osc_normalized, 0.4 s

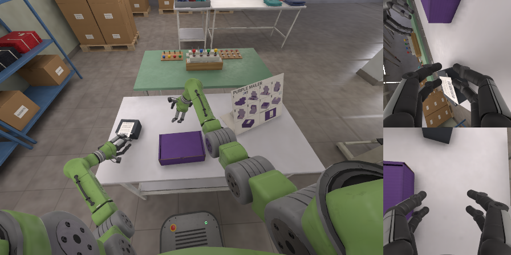R 696 19 135, 17 43 -89, 98 -1 18, 79, tips 18 -48 147, 18 47 147, -18 48 147, -18 -47 147. L 555 303 99, 73 -51 -46, -31 36 -88, 20, tips 18 18 146, 18 -18 147, -18 -18 147, -18 18 147. Base. Head -7 53. Camera 107 -8 774, 59 -7 -80, -12 -99 0

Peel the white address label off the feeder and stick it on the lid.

[0.000, 0.000, 0.000, 0.000, 0.000, 0.000, -0.27, 0.000, 0.000, 0.000, 0.000, 0.000, 0.000, 0.000, 0.000, 0.000, 0.000, 0.000, 0.000, 0.086, 0.278, -0.056, -0.175, -0.020, 0.664, 0.68, 0.000, 0.000, 0.000, 0.000, 0.000, 0.000, 0.000, 0.000, 0.000, 0.000, 0.000, 0.000, 0.000, 0.000, 0.000, 0.000, 0.000]
